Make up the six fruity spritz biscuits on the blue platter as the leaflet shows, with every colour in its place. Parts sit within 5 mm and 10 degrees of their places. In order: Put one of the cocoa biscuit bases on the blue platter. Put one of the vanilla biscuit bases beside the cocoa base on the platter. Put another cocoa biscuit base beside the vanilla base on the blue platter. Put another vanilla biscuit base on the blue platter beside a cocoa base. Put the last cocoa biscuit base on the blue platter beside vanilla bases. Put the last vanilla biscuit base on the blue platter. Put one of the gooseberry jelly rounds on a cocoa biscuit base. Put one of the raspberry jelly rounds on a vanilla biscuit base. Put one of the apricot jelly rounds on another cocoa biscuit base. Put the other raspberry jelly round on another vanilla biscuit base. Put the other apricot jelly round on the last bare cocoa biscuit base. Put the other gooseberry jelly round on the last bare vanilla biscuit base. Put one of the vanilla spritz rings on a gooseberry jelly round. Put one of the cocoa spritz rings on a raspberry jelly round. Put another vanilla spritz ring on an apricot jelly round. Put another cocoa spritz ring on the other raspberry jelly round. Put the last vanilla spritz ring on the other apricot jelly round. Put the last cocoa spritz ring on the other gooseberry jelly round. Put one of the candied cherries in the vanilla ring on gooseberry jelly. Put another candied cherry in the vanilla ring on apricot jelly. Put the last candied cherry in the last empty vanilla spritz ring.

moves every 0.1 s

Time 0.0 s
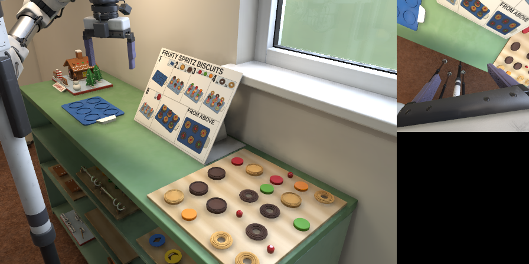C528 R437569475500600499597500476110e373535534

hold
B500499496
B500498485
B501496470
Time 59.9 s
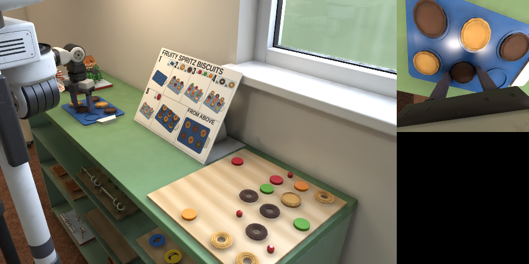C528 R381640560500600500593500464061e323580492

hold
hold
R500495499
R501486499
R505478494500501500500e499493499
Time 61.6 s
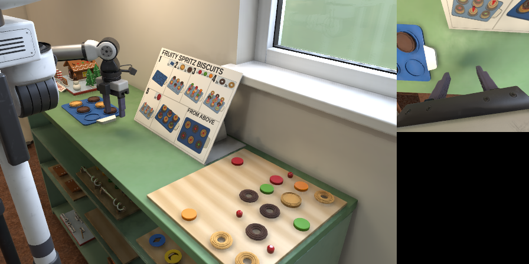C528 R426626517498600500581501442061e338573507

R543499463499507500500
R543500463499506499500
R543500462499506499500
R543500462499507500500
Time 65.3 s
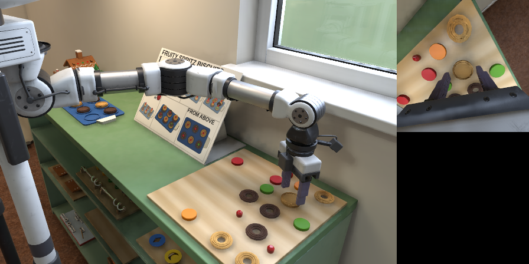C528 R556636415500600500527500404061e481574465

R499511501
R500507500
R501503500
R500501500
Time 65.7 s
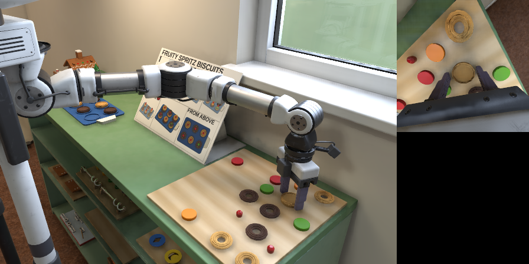C528 R556639415500600500527500404061e481576465

hold
hold
R500500500500501500497
hold
hold
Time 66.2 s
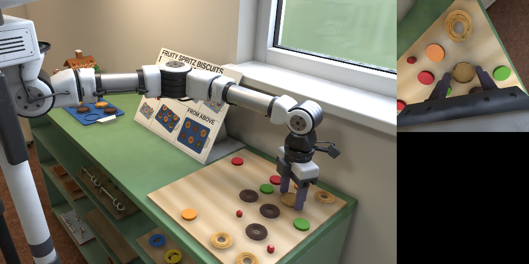C528 R556639415500600500526500404061e481576466

hold
R500500500500500500497
hold
R500500500500500500497
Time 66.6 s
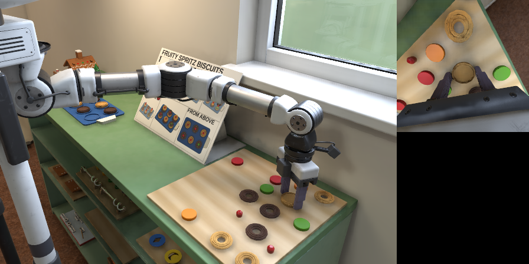C528 R556639415500600500526500404052e481576466

hold
R500500500500500500497
hold
R500500500500500500497
hold
R500498500
R500491500
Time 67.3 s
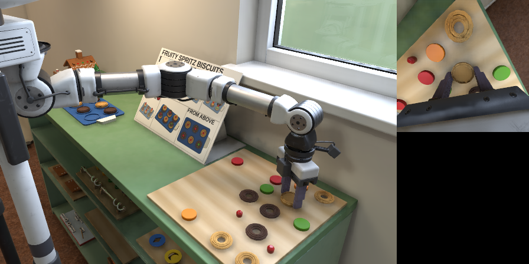C528 R556639415500600500526500404050e481576466

R498482500500499500500
R489475503500498500500
R478473509500497500500
R467479518500496500500
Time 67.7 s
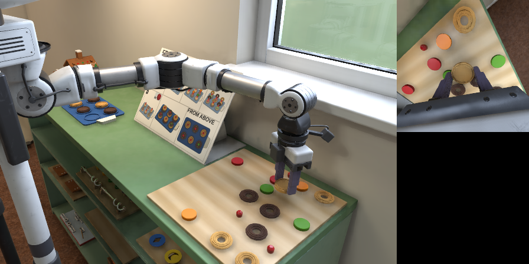C528 R549628418501600500529500404050e479570471

R458487525500494501500e477495545
R455493529500493501500e472498547
R454496531499493501500e469499546
R454497531499493501500e467498543
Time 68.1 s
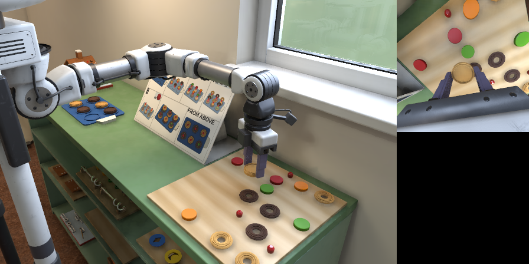C528 R530625431500600500539500408050e468569491

R454499532499493501500e465500540
R455500532500493501500e462502538
R455500533500493501500e460502535
R455500533500493501500e458501532
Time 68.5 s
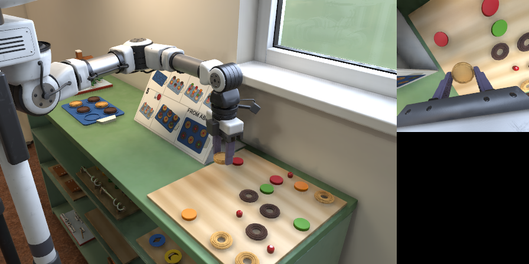C528 R511625445500600500548500412050e452569508

R456500533499493501500e454499530
R456500533499494501500e452501527
R456500534500494501500e448500525
R456500534500493501500e447501521
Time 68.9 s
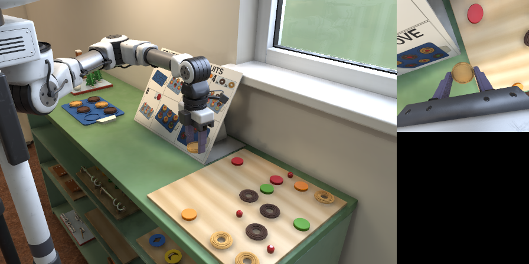C528 R493625459500600499556499417050e431568521

R456501534500493501500e442502519
R456500534500493501500
R456501535500493501500
R457500535500493501500
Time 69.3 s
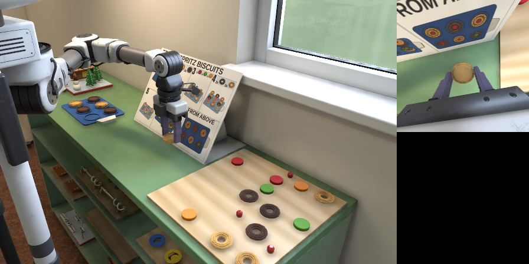C528 R474625474500600499565499424050e405569528

R458500535500493501500
R458500535500493501500
R457501535500493500500
R457501535500494500500e436506485
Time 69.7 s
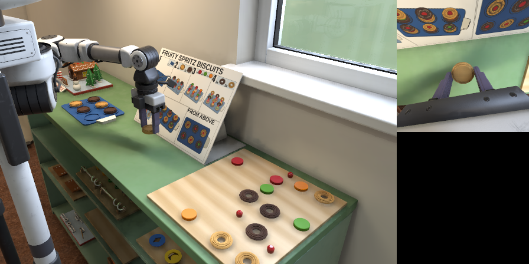C528 R456625489500600499572499431050e377570526

R458500535500494501500e440507482
R458500535500493501500
R458501535501493500500
R458501536501493500500
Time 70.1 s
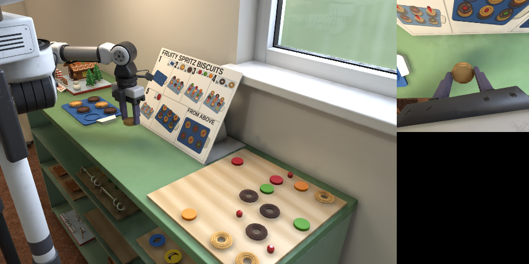C528 R438625505501600499579499438050e351572517

R458500536500493501500
R458500536500493501500e462504471
R458500536501493500500
R458500536501492500500
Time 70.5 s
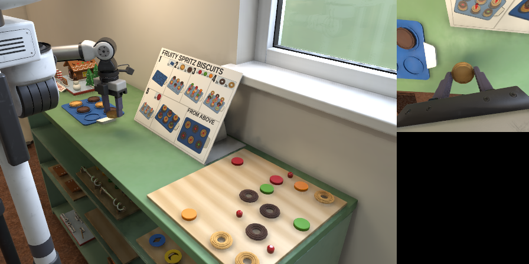C528 R420625520501600499585499447050e334574504

R459500536501492501500
R459501536500493501500
R460503536500493500500
R462506535501494500500
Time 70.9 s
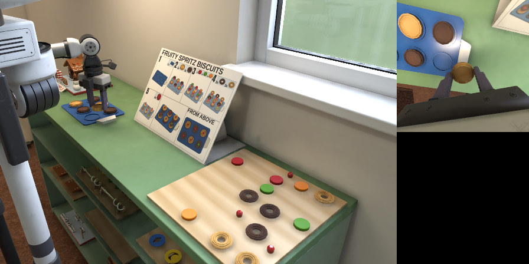C528 R403626536501600499590499457050e325574494

R466508532501495500500e491507488
R476509524
R486508515500498501500
R494504507
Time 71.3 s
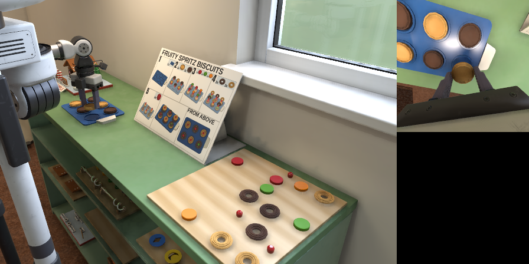C528 R394630545500600499592499460050e322576491

hold
hold
hold
R500510499
R500520499
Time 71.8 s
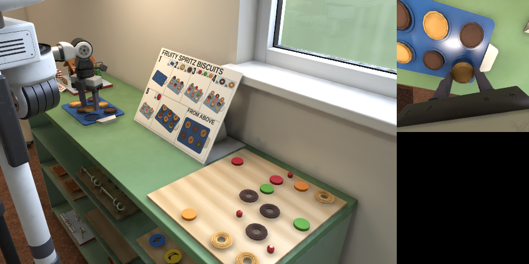C528 R394633545500600500592500460050e322577491

R500521499
R500517500
R500511500
R500507500
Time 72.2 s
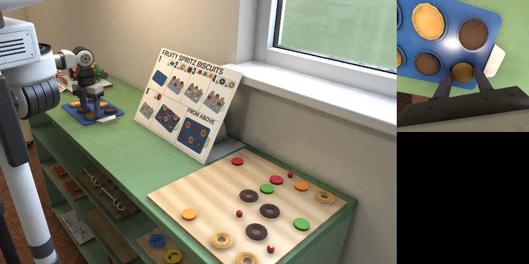C528 R394639545500600500592500460050e322581491

hold
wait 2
R500500500500500500511
hold
hold
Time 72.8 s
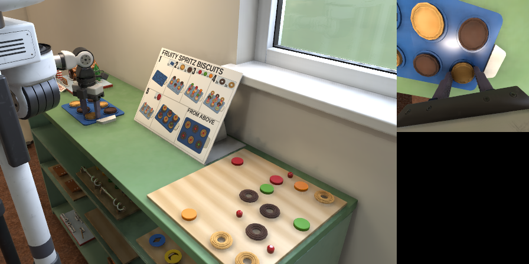C528 R394640545500600500592500460054e322581491

hold
hold
hold
R500495500
R500486499
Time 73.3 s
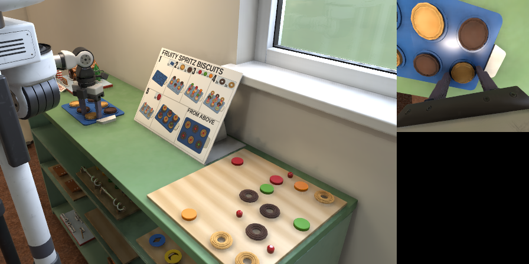C528 R394639545500600500592500460061e322581491

R504477495501501500500
R511473487500502500500
R522476478500504500500e503491505
R533484470500505500500e508495511
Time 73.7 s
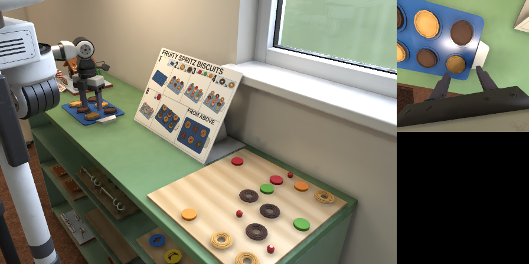C528 R398629540500600500590500457061e323576492

R540491465500506500500e513496517
R543496463499507500500e518497522
R544498463499507500500e521498525
R544498463500507500500e526497528
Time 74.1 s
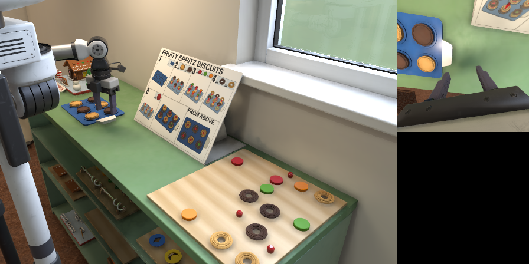C528 R416626524500600500586501449061e330574500

R544499463499507500500e530499530
R544500464499507500500
R544500464499507499500
R543500464500507499500
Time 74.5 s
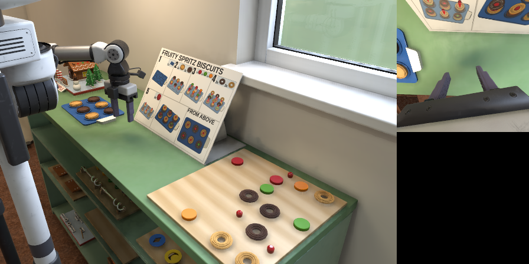C528 R435626508499600500580500440061e346573513

R543499464500507500500
R544499464500507500500
R544500464499507500500
R544500464499507500500
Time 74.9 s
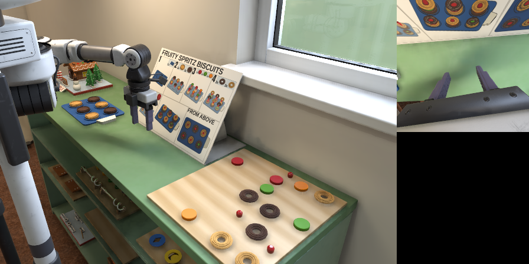C528 R453625492499600500574501432061e370570525

R544500464500507499500e566500513
R544499464500508499500
R544499464499508499500
R545499464499507499500
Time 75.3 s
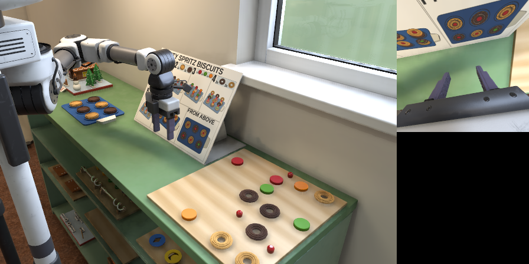C528 R472625477499600500565501424061e399570528

R545500465500507500500
R544500465500507500500
R544500466500507499500
R545500466500508499500
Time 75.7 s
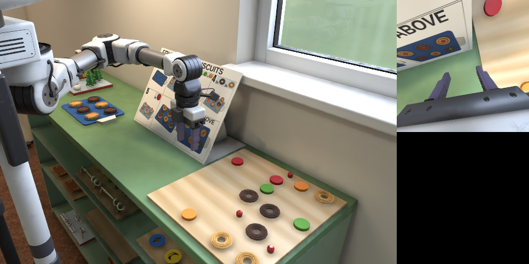C528 R491625461499600500557501418061e426568523

R545500466500508499500
R546500466500508499500e551502473
R546499467500508499500e547502471
R546499468500509499500e545503468
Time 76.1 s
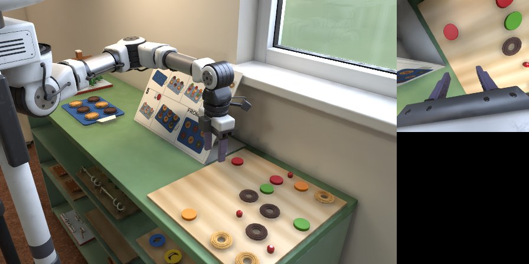C528 R511625446499600500547501412061e449568511

R547500469500509499500
R548502470500509499500
R547504472500508499500
R545506475500507499500
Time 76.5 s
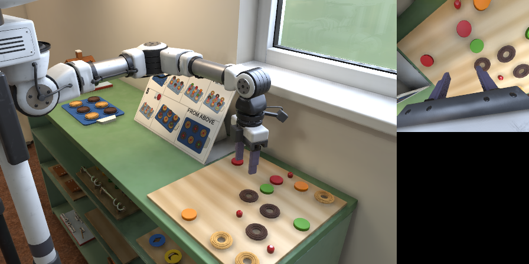C528 R531626433499600500535500406061e466569494

R538508481500505499500
R526509489501503499500
R515507496
hold
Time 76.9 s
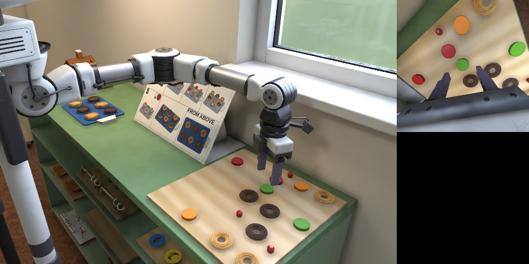C528 R543629427499600501530501405061e474571483

hold
R500500500
R500500500
R500506500499500500485
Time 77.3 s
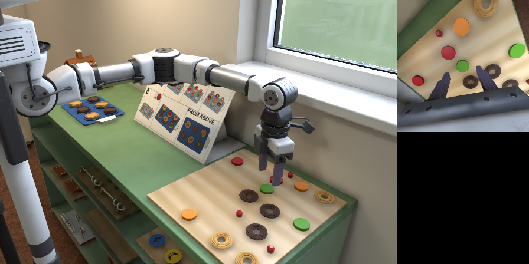C528 R543629427500600501530501405061e474571483

R499516501
R499522501499500500500
R500520501
R500514501
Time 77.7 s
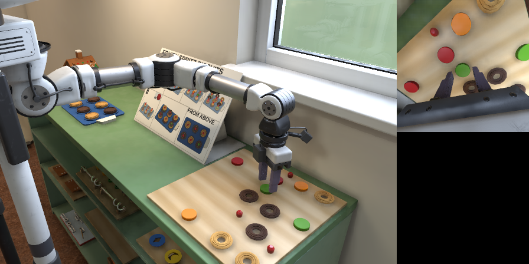C528 R543637427500600499530499405046e473575484

R500509501
R500505500
hold
hold
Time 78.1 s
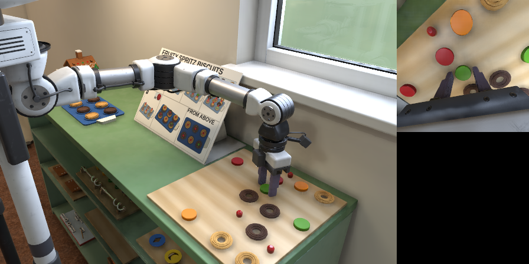C528 R543640427500600499530499405046e473576484

R500500500
hold
R500500500500500500497
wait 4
R500500500500500500497
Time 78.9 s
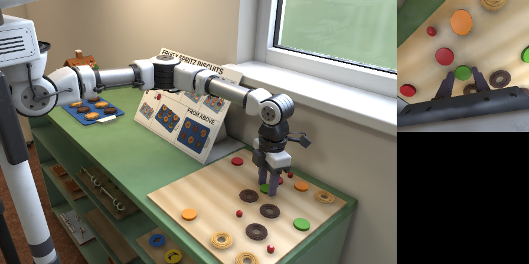C528 R543640427500600499530499405043e473576484

hold
R500500500500500500497
hold
R500500500500500500497
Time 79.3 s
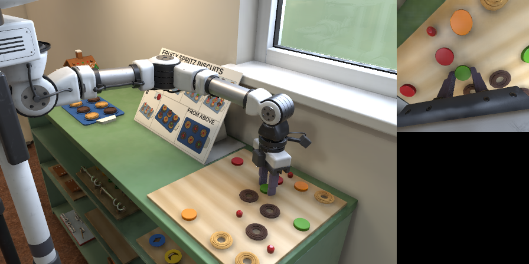C528 R543640427500600499530499405037e473576484

hold
hold
R499495500500500500497
R498486499
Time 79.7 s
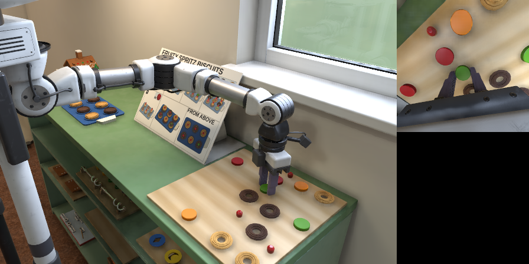C528 R543639427500600499530499405033e473576484

R491477500500499500500
R479472504500497500497
R467474512500495500500
R459481522500493501500
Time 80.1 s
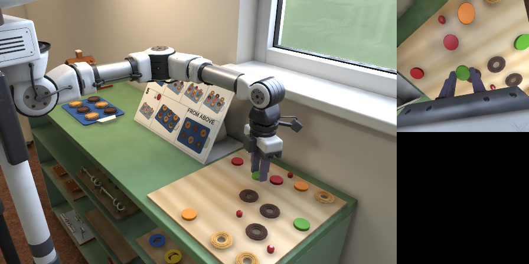C528 R534628429501600500534499406032e469570491

R455488530500491501500e467497538
R455492534500491501500
R455495535499491502497
R456496537499491502500
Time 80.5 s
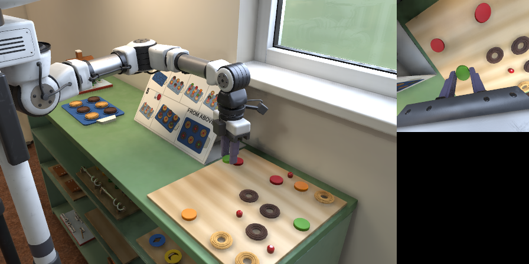C528 R515624443500600499546499411031e453569508

R457498538500491501500
R457499539500492501500
R458499539500492501500
R458500540500492501500
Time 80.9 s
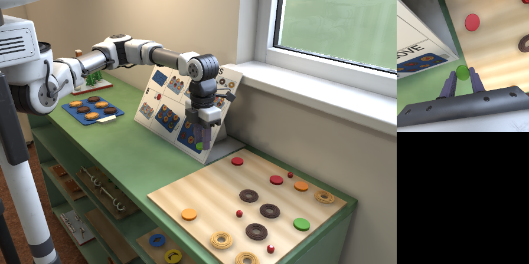C528 R497623460499600499557499418030e432568521

R459500540500492501500
R459500540500492501500e441506515
R460500541500492501500e441505510
R460501541500492501500e439503506
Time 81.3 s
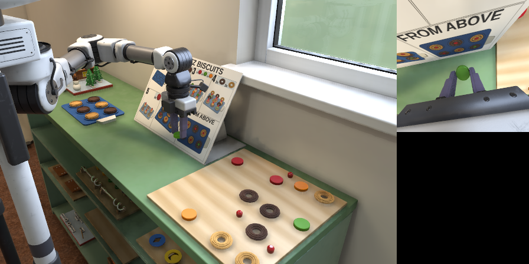C528 R480623477499600499566500425030e406570528

R460501541500492500500e438503501
R461501541500493500500e439505497
R461501541500493501500
R461501541500493501500
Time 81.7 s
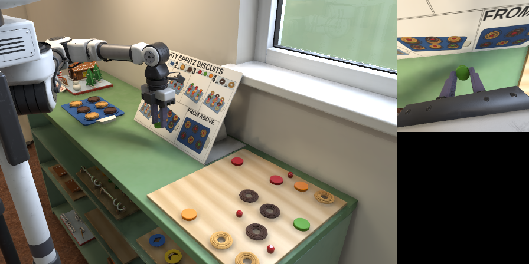C528 R463624495499600498574499433030e380571527

R461501541500493501500
R461500542501492500500
R462500542501492500500
R462501542500493500500
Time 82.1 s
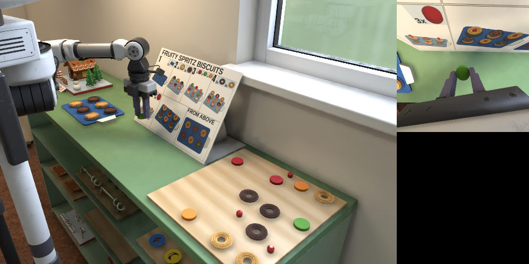C528 R447624513500600499581499442030e358572520

R462501541500493501500
R462501542501493501500
R462500542501493500500e473504482
R462500542500493500500e477505484
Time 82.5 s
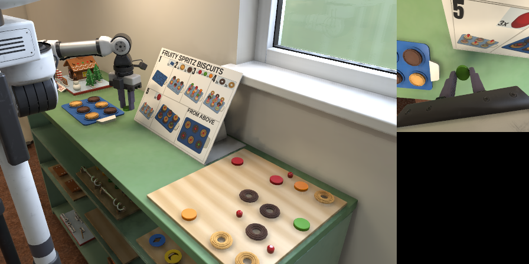C528 R431624531500600499587499450030e344573512

R462501542500493500500
R462501542501493501500
R462500542501493501500
R462499542501493500500
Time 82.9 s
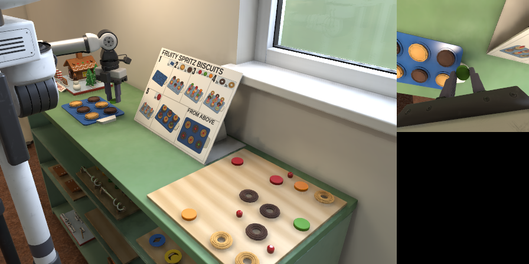C528 R415624550500600499591500460030e337573507

R463499543501492500500
R464499543501492500500
R464500543500492501500
R464500543500493501500
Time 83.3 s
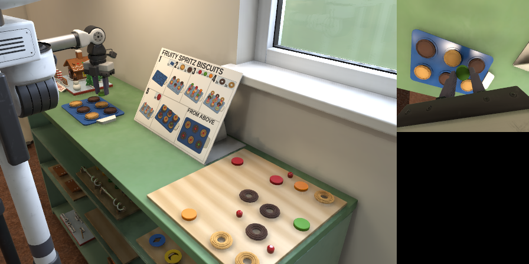C528 R399624568500600499596499471030e336572506

R466502543501493500500
R469505542501494500500e510505509
R475508535501496500500
R485509524
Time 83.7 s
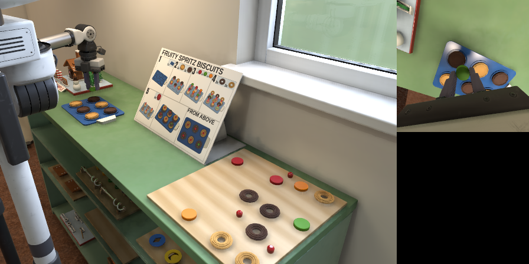C528 R385626586501600499598499479030e340574509

R493506513501499501500
R499502506
hold
R500500500
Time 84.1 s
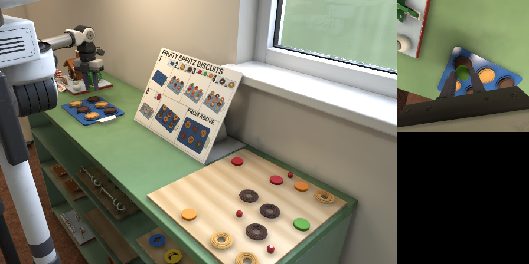C528 R384628589500600499598500480030e341574510

hold
R500505500
R500515500
R500521499
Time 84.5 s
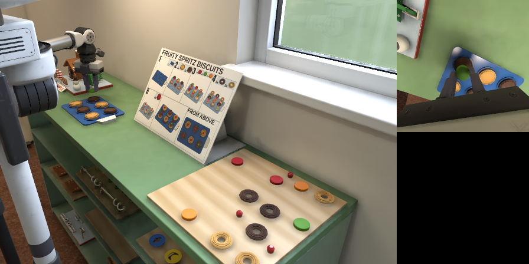C528 R384631589500600500598500480030e341575510

R500519499
R500514500
R500509500
R500505500
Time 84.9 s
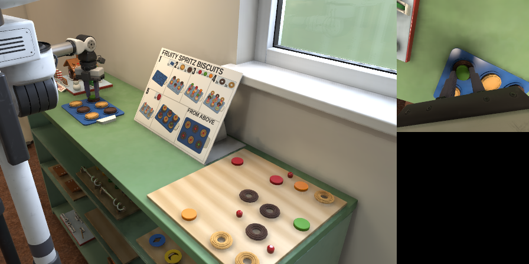C528 R383637589500600500598500480030e341578510

hold
hold
R500500500500500500516
hold
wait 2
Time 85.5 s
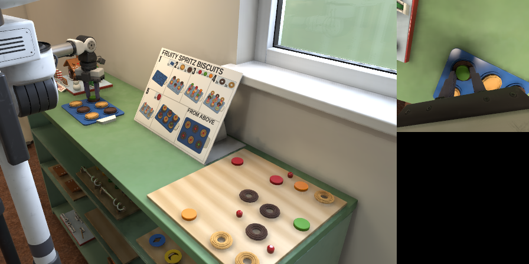C528 R383637589500600500598500480040e341579510

hold
hold
R500499499
R500491498
R501483495
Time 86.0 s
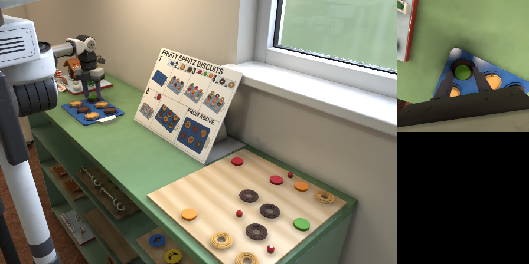C528 R383636589500600500598500480046e341578510

R504476484
R509473472501500499500
R517478462
R524487457501499500500
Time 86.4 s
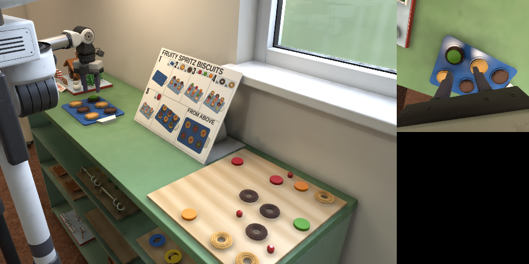C528 R387626578500600501598500480046e334573505

R530493456
R533496456500499499500e493502493
R534498456501499499500e496504496
R535499457501499499500e498503498
